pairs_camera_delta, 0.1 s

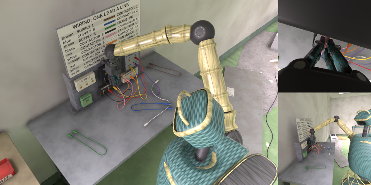R -154 -68 1498, -4 67 74, 74 -48 47, 11. Base. Camera 1193, 0 -70 -72

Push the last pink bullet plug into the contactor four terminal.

position x=+0 y=-1 z=+2 rotation rx=+0.1 ry=+0.0 rz=+0.2 grip=-11 | base forward=+0 left=+0 turn_left=+0.0
